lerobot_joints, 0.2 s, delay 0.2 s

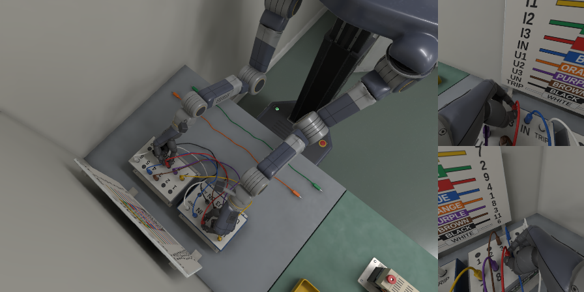R joints -8 40 13 74 -8 -59 56, 713 -185 111, 50 47 -73, 69 -72 1, 0, tips 15 36 124, 16 56 125, 7 45 62, -10 43 56, -22 42 51. L joints -21 55 22 50 -20 -49 59, 772 61 115, 44 -52 -73, -77 -64 0, 0, tips 15 -37 124, 16 -57 126, 7 -45 63, -11 -43 56, -22 -42 51. Torso joints 615. Base. Camera 765 182 1082, -22 -26 -94, -68 73 -5
{"right_j1.pos": -8.3, "right_j2.pos": 40.1, "right_j3.pos": 13.0, "right_j4.pos": 74.3, "right_j5.pos": -7.9, "right_j6.pos": -58.6, "right_j7.pos": 55.8, "right_grip.pos": 0, "right_thumb_x.pos": 15.3, "right_thumb_y.pos": 36.0, "right_thumb_z.pos": 123.9, "right_index_x.pos": 16.1, "right_index_y.pos": 56.3, "right_index_z.pos": 125.3, "right_middle_x.pos": 6.8, "right_middle_y.pos": 44.7, "right_middle_z.pos": 62.2, "right_ring_x.pos": -9.9, "right_ring_y.pos": 43.1, "right_ring_z.pos": 55.6, "right_little_x.pos": -21.7, "right_little_y.pos": 41.6, "right_little_z.pos": 51.1, "left_j1.pos": -20.9, "left_j2.pos": 55.5, "left_j3.pos": 21.9, "left_j4.pos": 50.3, "left_j5.pos": -19.9, "left_j6.pos": -48.7, "left_j7.pos": 58.9, "left_grip.pos": 0, "left_thumb_x.pos": 15.0, "left_thumb_y.pos": -36.8, "left_thumb_z.pos": 124.3, "left_index_x.pos": 15.8, "left_index_y.pos": -57.2, "left_index_z.pos": 125.9, "left_middle_x.pos": 6.8, "left_middle_y.pos": -45.2, "left_middle_z.pos": 62.5, "left_ring_x.pos": -10.5, "left_ring_y.pos": -43.3, "left_ring_z.pos": 55.5, "left_little_x.pos": -22.0, "left_little_y.pos": -42.0, "left_little_z.pos": 50.5, "t1.pos": 615.0, "forward.pos": 0.0, "left.pos": 0.0, "turn_left.pos": 0.0}

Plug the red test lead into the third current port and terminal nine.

{"right_j1.pos": -7.9, "right_j2.pos": 39.4, "right_j3.pos": 12.9, "right_j4.pos": 73.9, "right_j5.pos": -6.8, "right_j6.pos": -57.4, "right_j7.pos": 54.4, "right_grip.pos": 0, "right_thumb_x.pos": 20.3, "right_thumb_y.pos": 72.0, "right_thumb_z.pos": 104.9, "right_index_x.pos": 24.1, "right_index_y.pos": 20.3, "right_index_z.pos": 104.3, "right_middle_x.pos": 6.8, "right_middle_y.pos": 44.8, "right_middle_z.pos": 62.7, "right_ring_x.pos": -10.2, "right_ring_y.pos": 42.6, "right_ring_z.pos": 55.7, "right_little_x.pos": -21.0, "right_little_y.pos": 40.9, "right_little_z.pos": 51.4, "left_j1.pos": -20.6, "left_j2.pos": 54.9, "left_j3.pos": 21.5, "left_j4.pos": 49.3, "left_j5.pos": -18.8, "left_j6.pos": -46.7, "left_j7.pos": 57.1, "left_grip.pos": 0, "left_thumb_x.pos": 20.0, "left_thumb_y.pos": -74.8, "left_thumb_z.pos": 104.3, "left_index_x.pos": 23.8, "left_index_y.pos": -20.2, "left_index_z.pos": 103.9, "left_middle_x.pos": 6.8, "left_middle_y.pos": -45.2, "left_middle_z.pos": 62.5, "left_ring_x.pos": -10.7, "left_ring_y.pos": -43.7, "left_ring_z.pos": 55.3, "left_little_x.pos": -21.4, "left_little_y.pos": -41.1, "left_little_z.pos": 50.9, "t1.pos": 614.5, "forward.pos": 0.1, "left.pos": 0.0, "turn_left.pos": 0.0}
